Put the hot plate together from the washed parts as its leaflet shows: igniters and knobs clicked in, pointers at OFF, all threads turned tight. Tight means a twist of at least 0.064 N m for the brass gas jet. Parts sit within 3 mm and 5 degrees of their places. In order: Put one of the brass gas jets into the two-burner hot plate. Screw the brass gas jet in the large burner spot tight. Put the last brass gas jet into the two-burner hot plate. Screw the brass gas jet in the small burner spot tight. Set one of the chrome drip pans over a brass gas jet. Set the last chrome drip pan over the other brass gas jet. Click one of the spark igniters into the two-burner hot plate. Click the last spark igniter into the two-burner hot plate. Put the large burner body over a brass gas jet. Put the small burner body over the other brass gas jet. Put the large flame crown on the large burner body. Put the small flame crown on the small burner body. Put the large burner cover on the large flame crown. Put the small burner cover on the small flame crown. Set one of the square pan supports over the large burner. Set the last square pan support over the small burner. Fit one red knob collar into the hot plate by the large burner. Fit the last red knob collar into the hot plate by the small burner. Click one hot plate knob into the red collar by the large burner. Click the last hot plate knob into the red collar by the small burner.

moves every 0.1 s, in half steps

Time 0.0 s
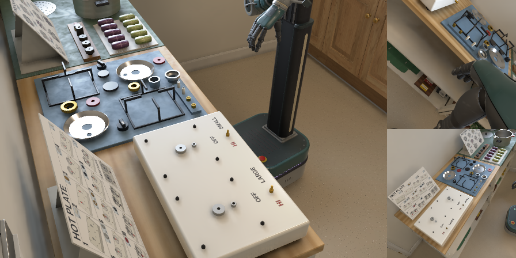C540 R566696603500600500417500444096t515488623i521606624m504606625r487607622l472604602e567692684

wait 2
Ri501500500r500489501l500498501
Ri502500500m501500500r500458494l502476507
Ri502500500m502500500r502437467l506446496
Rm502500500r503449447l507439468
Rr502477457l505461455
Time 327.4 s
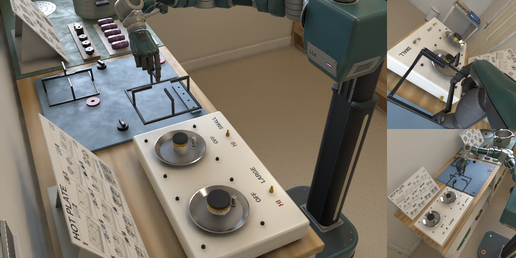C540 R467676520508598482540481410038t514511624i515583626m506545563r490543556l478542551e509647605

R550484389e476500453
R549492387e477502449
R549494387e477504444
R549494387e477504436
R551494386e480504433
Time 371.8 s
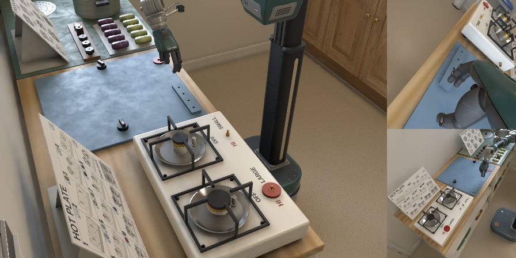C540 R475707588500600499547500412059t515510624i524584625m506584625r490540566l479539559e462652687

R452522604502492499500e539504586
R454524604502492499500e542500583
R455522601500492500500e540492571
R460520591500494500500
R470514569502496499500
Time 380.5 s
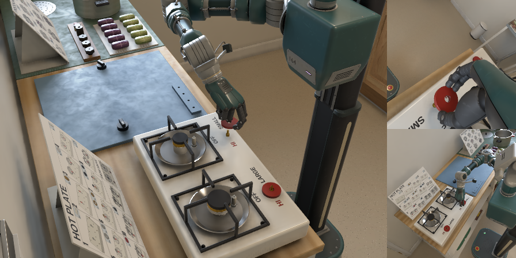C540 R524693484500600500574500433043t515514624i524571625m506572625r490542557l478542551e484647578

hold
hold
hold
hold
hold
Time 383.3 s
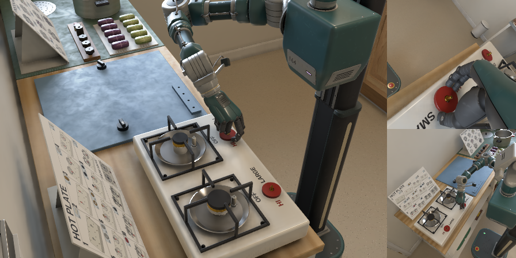C540 R522704485500600500574500433046t515512625i524573626m506573625r490542557l478542551e486653578

R499498503t500495500i500508500m500507500r500499501l500499501
Rt500495500i500511500m500510500r500499504
Rt500498500i500508500l500499503
Rt500501500r500499507l501497504
Rt500502500m500501500l501498505
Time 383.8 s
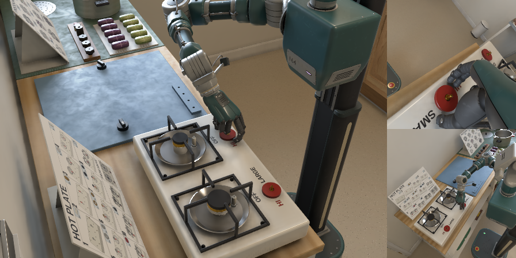C540 R522704485500600500574500433061t515508625i524584626m506584625r490541561l478540555e486653579

R502498499r500499504l501499504
R502488499t500501500r500500502l500501503
R503474501l500500502
R496458506r500500501
R485446513t500502500i500498500m500497500e502472520
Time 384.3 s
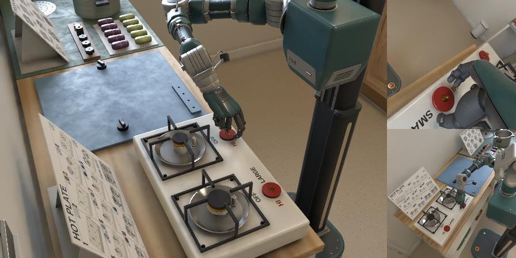C540 R521699486500600500574500433060t515509625i524584626m506584625r490540566l478539559e486651580

R461452534t500504500i500496500m500495500e511468541
R437468552t500504500m500495500
R416486563t500504500i500495500m500496500
R403496563t500501500i500499500m500499500
R394500556t500505499i500497499m500497499r500500499l501500499
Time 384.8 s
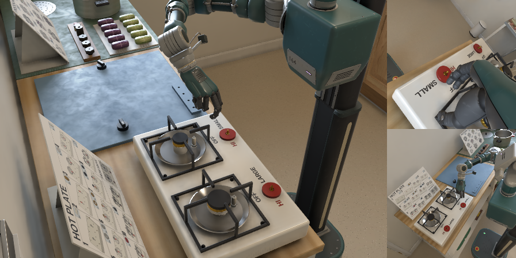C540 R506692498500600499574500433050t515514625i524579626m506578625r490540566l478539560e491647594

R389500547t500501500i500499500m500499500r500501500l501500500
R387504539t500502500i500497500m500498500r500500499e501494502
R384510532i499500500m500501500r500500501
R384518525i499500500m500501500
R385524521i500501500
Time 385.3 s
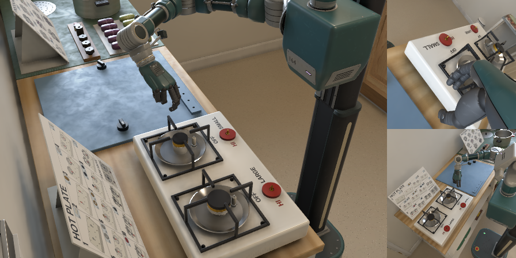C540 R472694509501600499574499433046t515516624i523577625m506577625r490540566l479539559e491647594

R384532517
R385538515
R395546513e474514428
R408550509e477508423
R432542505501500504500e485510435
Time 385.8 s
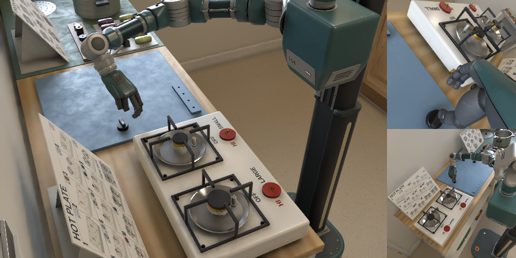C540 R443705514501600499574499433046t515517624i524577625m506577625r490540566l479539560e485650578

R459528503
R484514501
R497504499
hold
hold
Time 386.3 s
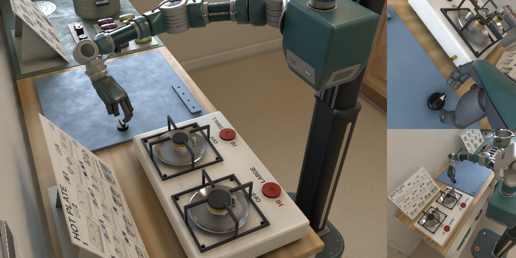C540 R437709514500600500574500433046t515517624i524577625m506577625r490540566l479539560e484652572

R504512501
R505524503
R503538503
R502544499
R504538499
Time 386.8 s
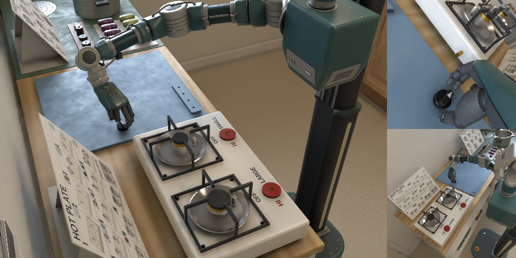C540 R437716515500600500574500433046t515517624i524577625m506577625r490540566l479539560e484655571

R504522499t500503500i500497500m500498500
R504510501t500505500i500495500m500495500
R504504499t500505500i500495500
Rt500504500i500495500m500495500
Rt500504500i500495500m500495500
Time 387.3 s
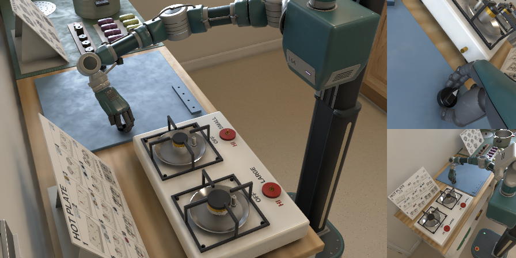C540 R437720515500600500574500433036t515521624i524572625m506572625r490540566l479539560e484657570

Rt500504500i500495500
Rt500499500i500499500m500495500
Rt500505499i500498499m500499499r500500499
Rt501513497i499494498m500496498r500500497l500501498
Rt502521494i499491497m500493497l500500497
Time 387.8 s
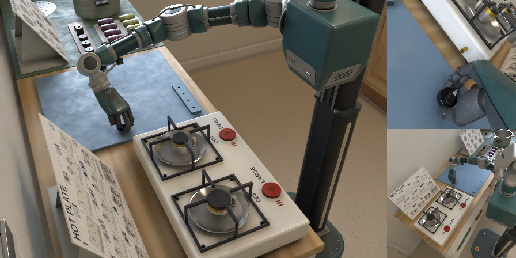C540 R437720514500600500574500433030t515524624i524569625m506569625r490540565l479539558e484657570

Rt502520495i499490498r500500497
R504498501i499489498m500491497r500500497l501500497
Rr500500497
Rr500500497l501501498
Ri498489497r500500497l500500498
hold
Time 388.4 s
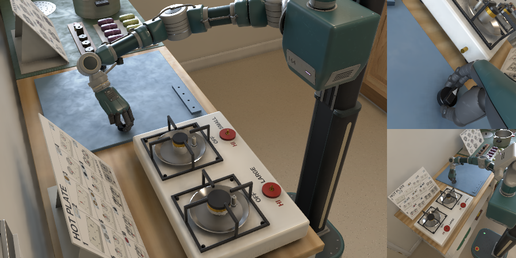C540 R437720515500600500574500433029t515525624i524569625m507569625r490540559l479540554e484657570

Rr500501497l500500498
R504490499
R504480499
R511460494500504500500r499501499l500501499
R522436484500508500500e501472527
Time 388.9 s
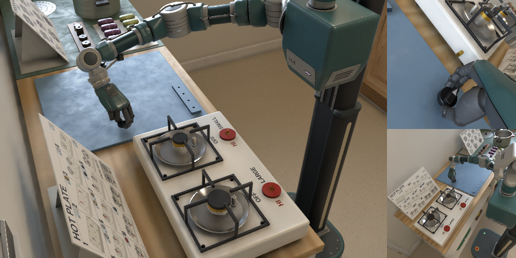C540 R438714514500600500573500431029t515525624i524569625m507569625r490541557l479540552e484655572

R537418473500514500500e505466540
R553410462500522500500r500501499l500501499e507464546
R564412452500528500500
R572418443500530500500
R579428438499532498500
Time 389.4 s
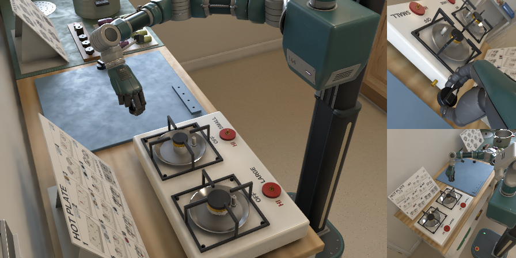C540 R453692502499600500556501417029t515525624i524569625m507569625r490542556l478541551e487647584

R582438435499536498500
R588452433499538498500e506476519
R593468430500540500500e503476510
R596486426500540500500e497478497
R599494423500542500500
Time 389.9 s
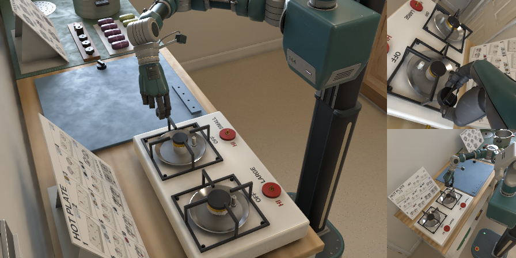C540 R477684484499600501524501403029t515525624i524569625m507569625r490542556l478541551e487640587

R599500423499542498500
R599496423497542499500
R600500425500544500500
R599502423500544500500
R599506423500544500500
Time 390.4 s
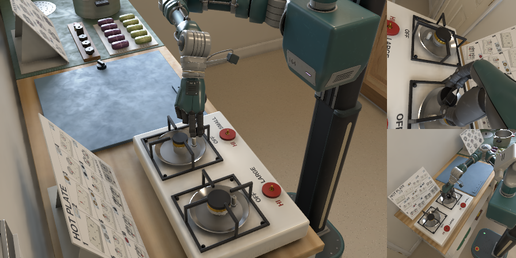C540 R500683467500600501489501401029t515525624i524569625m507569625r490542556l478541551e483634571

R599510423500542500500
R597514424500542500500
R597520424500542500500
R597524424500544500500
R597524424498542501500
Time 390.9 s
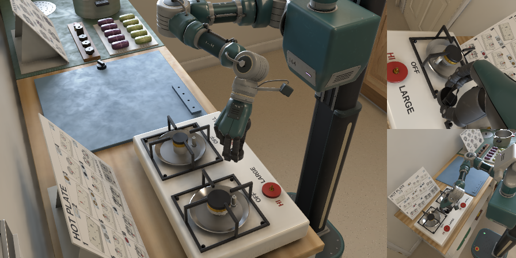C540 R527688445500600500450501414029t515525624i524569625m507569625r490542556l478541551e484635534

R594522427499540503500
R591520432501540502500t503519495r500501500
R576518443500534500500
R554514459500522500500
R530506477498512501500e530534463
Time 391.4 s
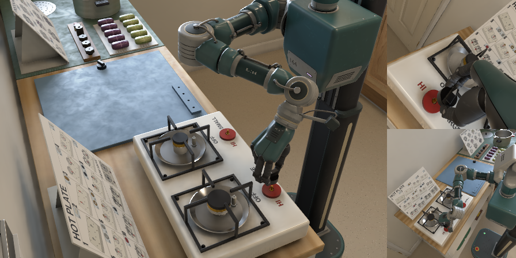C540 R546693431500600500428500430029t515525624i524569625m507569625r490543556l478541551e499639502

Re511526488
R503500501500502500500
hold
R503500501
R503500501
R503504501
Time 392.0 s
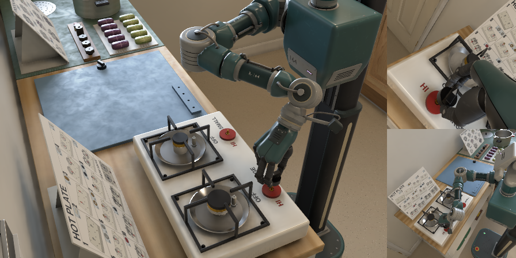C540 R547693430500600500426500432029t516525624i524569625m507569625r490543556l478541551e501643500

R501510504500502500500
R501518504500504500500
R501524504500504500500
R503524501e503528501
R502520499e504532501
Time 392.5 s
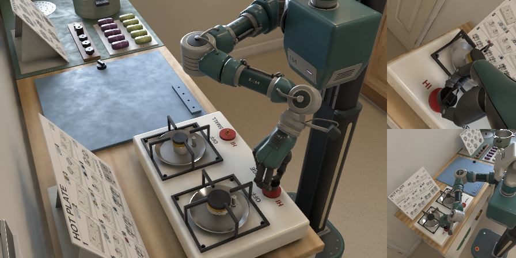C540 R547699430500600500425500434029t516525624i524569625m507569625r490543556l478541551e502646500

R503514501e501528504
R503508501e503518501
Re501510502
hold
hold
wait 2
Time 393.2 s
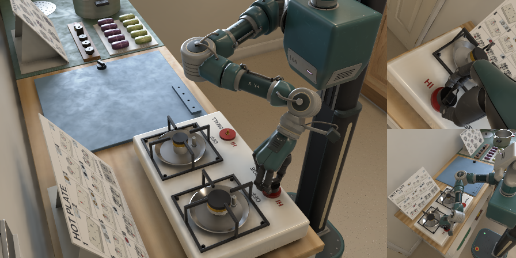C540 R547700430500600500425500434029t516525624i524569625m507569625r490543556l478541551e502651501

R501500502
R499500504
hold
hold
hold
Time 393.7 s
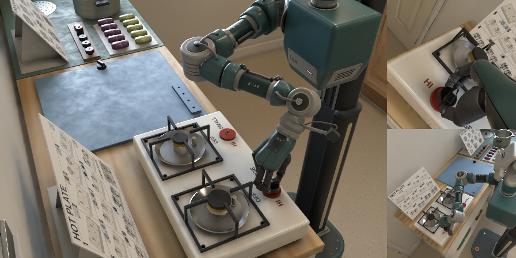C540 R547700430500600500425500434029t516525624i524569625m507568625r490543556l478541551e502651501

R501504502500498500500t502523493i498486496m499491497
R501508502t502524493m499490497
R501512502500496500500t502525493i498485496m499489497
R501516502e500524506
R501518504e502534508
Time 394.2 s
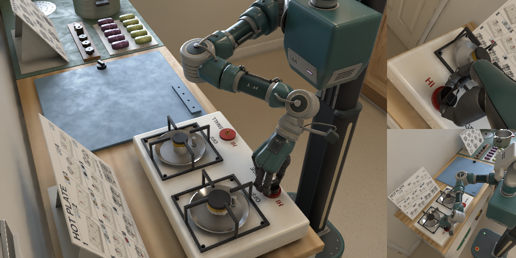C540 R547702430500600499426500432028t516525624i524569625m505567625r490543556l478541551e502653502

R501524504e502534508
R501526502e502532508
R501526502e502532508
Re504524505
hold
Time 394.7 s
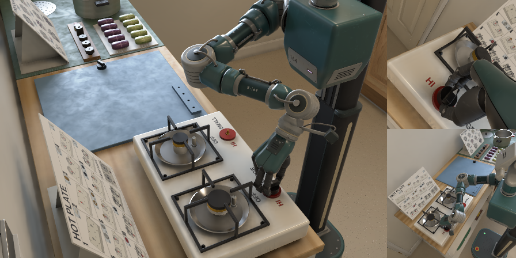C540 R547702430500600498426499432028t516525624i524568625m505566624r490543556l478541551e502658503

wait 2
R501522502
R501516502
R501508502
R501502504
R501496504t501525492i498487497
R501492504
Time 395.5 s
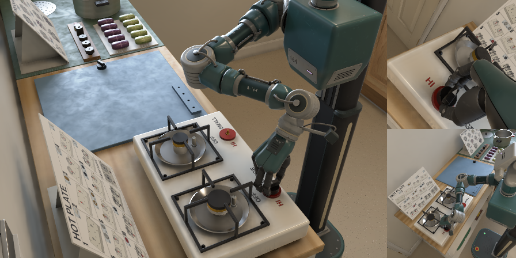C540 R547702430500600500426500432028t517525624i524569625m505567625r490543556l478541551e502658503

hold
hold
R501498502t500519495i498489497m500492497
R501502502t500506499i499496499m500497499
Rt500499500i500501500m500501500
Rt500499500
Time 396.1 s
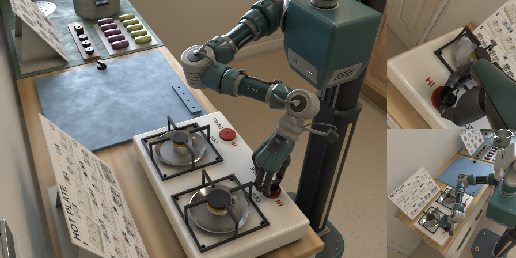C540 R547702430500600500426500432032t517523625i524571626m505568625r490543556l478541551e502658503

Rt500498500i500502500m500502500
Rt500498500i500502500m500502500
Rt500495500i500506500m500506500r500499501l500499501
R503498501t499494500i500506500m500508500r500500503
Rm501507500r500499504l500499504
Rm501505500r500497504
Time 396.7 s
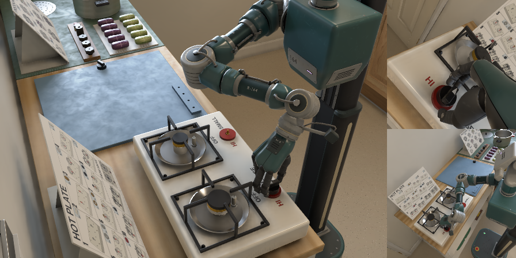C540 R547702430500600500426500432045t516517625i524578626m506576625r490542559l478540553e502658503

Rt499499500m501503500r500498506l501499506
hold
R500492500m500502500l501499504
R500480500r500500502l500500502
R503462501
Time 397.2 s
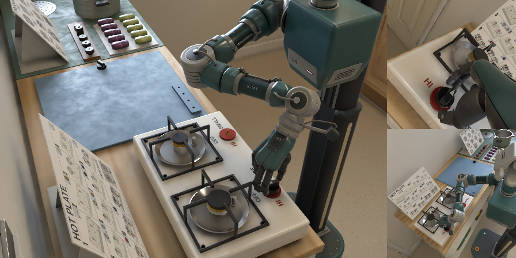C540 R547699430500600500426500432047t515516625i524578626m507578625r490540565l479539559e502658502

R503450501e494458494
R503450501m500499500e491438492
R502460499e494440494
R502474499e495452497
Re499470498
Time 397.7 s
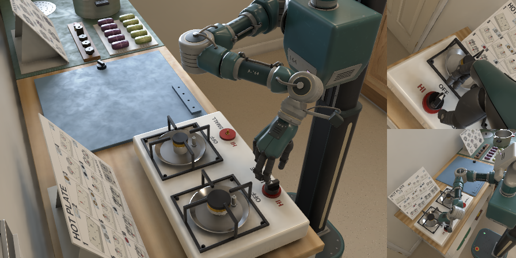C540 R547689430500600500426500432047t515516625i524578626m506578625r490540566l478539559e501645501

R501496502
hold
hold
R503500501
B500499500
B500495500
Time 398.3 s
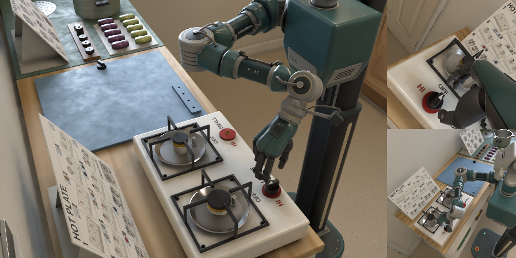C540 R547689430500600500426500432047t515516625i524578626m506578625r490540566l478539559e501643501

B500486500
B500476500
B499466500
B499457500
B499450500
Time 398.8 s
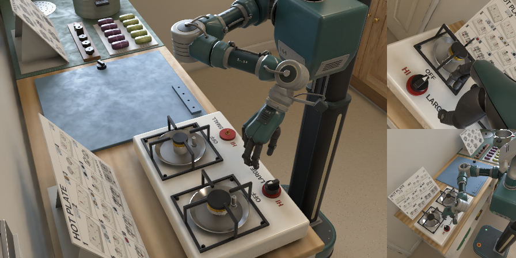C540 R541689443500600500426500432047t515516625i524578626m506578625r490540566l478539559e495643514

B499445500
B499442500
B500439500
B500439500
B499440500
